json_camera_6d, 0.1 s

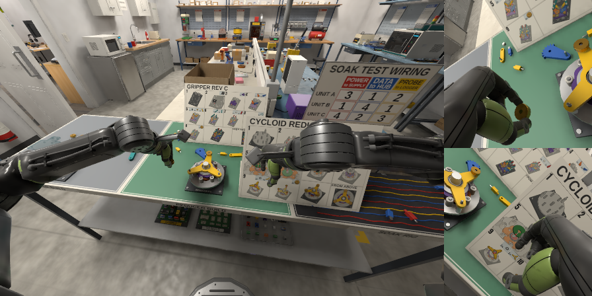R 131 78 432, 0 75 66, -11 -66 74, 25, tips 15 19 124, 15 75 125, 7 44 74, -10 40 66, -21 39 59. L -188 46 534, 0 75 67, 11 66 -74, 10, tips 16 -29 124, 15 -64 126, 7 -45 63, -10 -43 56, -22 -41 51. Base. Head 0 41. Camera 1395, 0 -75 -66
{"right": {"position": [0.131, 0.078, 0.432], "rotation": [-0.994, 0.076, -0.084, -0.113, -0.657, 0.745], "gripper": 0.025, "thumb": [0.015, 0.019, 0.124], "index": [0.015, 0.075, 0.125], "middle": [0.007, 0.044, 0.074], "ring": [-0.010, 0.040, 0.066], "little": [-0.021, 0.039, 0.059]}, "left": {"position": [-0.188, 0.046, 0.534], "rotation": [0.994, -0.076, 0.081, 0.111, 0.662, -0.741], "gripper": 0.010, "thumb": [0.016, -0.029, 0.124], "index": [0.015, -0.064, 0.126], "middle": [0.007, -0.045, 0.063], "ring": [-0.010, -0.043, 0.056], "little": [-0.022, -0.041, 0.051]}, "base": [0.000, 0.000, 0.000], "head": [0.001, 0.721]}

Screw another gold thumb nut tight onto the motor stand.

{"right": {"position": [0.131, 0.078, 0.432], "rotation": [-0.994, 0.075, -0.085, -0.114, -0.658, 0.744], "gripper": 0.025, "thumb": [0.015, 0.020, 0.124], "index": [0.015, 0.075, 0.126], "middle": [0.007, 0.044, 0.073], "ring": [-0.010, 0.040, 0.066], "little": [-0.021, 0.039, 0.059]}, "left": {"position": [-0.174, 0.047, 0.534], "rotation": [0.962, -0.183, 0.203, 0.274, 0.640, -0.718], "gripper": 0.000, "thumb": [0.017, -0.041, 0.120], "index": [0.017, -0.050, 0.122], "middle": [0.007, -0.045, 0.063], "ring": [-0.010, -0.043, 0.056], "little": [-0.021, -0.041, 0.051]}, "base": [0.000, 0.000, 0.000], "head": [0.003, 0.720]}
